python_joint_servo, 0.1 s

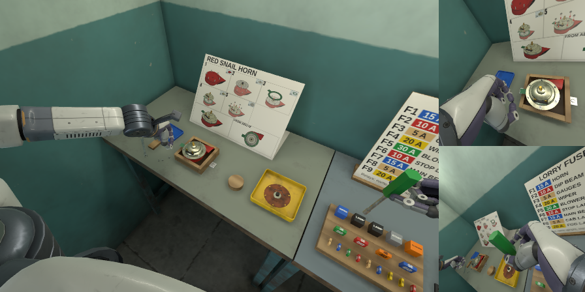R joints 57 87 -81 121 10 11 141, 474 -220 261, 8 95 -31, 100 -8 0, 11, tips 14 29 124, 15 65 125, 7 45 63, -10 43 56, -22 42 51. L joints 75 78 -100 111 44 -49 88, 512 396 94, 4 -22 -98, -86 -50 8, 0, tips 18 -35 106, 20 -53 107, 6 -43 67, -10 -41 60, -21 -40 54. Torso joints 775. Base. Head 24 48. Camera 122 32 645, 61 27 -74, 41 -91 0
right.servo_j([0.998, 1.523, -1.414, 2.119, 0.179, 0.195, 2.469])
right.gripper.move(0.011)
right.move_thumb(0.014, 0.029, 0.124)
right.move_index(0.015, 0.065, 0.125)
right.move_middle(0.007, 0.045, 0.063)
right.move_ring(-0.010, 0.043, 0.056)
right.move_little(-0.022, 0.042, 0.051)
left.servo_j([1.311, 1.368, -1.741, 1.939, 0.769, -0.859, 1.531])
left.gripper.move(0.000)
left.move_thumb(0.018, -0.035, 0.106)
left.move_index(0.020, -0.053, 0.107)
left.move_middle(0.006, -0.043, 0.067)
left.move_ring(-0.010, -0.041, 0.060)
left.move_little(-0.021, -0.040, 0.054)
torso.move(0.775)
base.move(0.000, 0.000, 0.000)
head.move(0.420, 0.838)

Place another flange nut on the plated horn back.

right.servo_j([0.996, 1.525, -1.413, 2.122, 0.186, 0.194, 2.461])
right.gripper.move(0.000)
right.move_thumb(0.016, 0.041, 0.121)
right.move_index(0.017, 0.052, 0.122)
right.move_little(-0.022, 0.042, 0.050)
left.servo_j([1.307, 1.280, -1.753, 1.871, 0.783, -0.848, 1.529])
left.gripper.move(0.001)
left.move_thumb(0.018, -0.038, 0.105)
left.move_index(0.019, -0.051, 0.107)
left.move_little(-0.020, -0.040, 0.055)
head.move(0.418, 0.837)
